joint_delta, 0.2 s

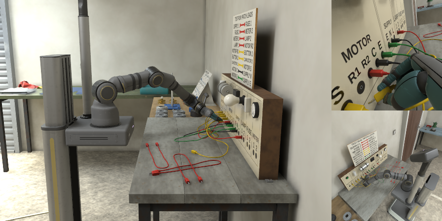R joints -26 71 21 57 88 -77 12, 640 205 77, 85 -4 -53, -4 -100 0, 0, tips -1 33 101, 15 41 103, 4 34 55. Torso joints 562. Base. Camera 371 -1550 499, -1 98 -21, 100 1 0

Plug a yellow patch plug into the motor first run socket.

R500500500500500500500501t519527486i504477484m500500500 B500500500
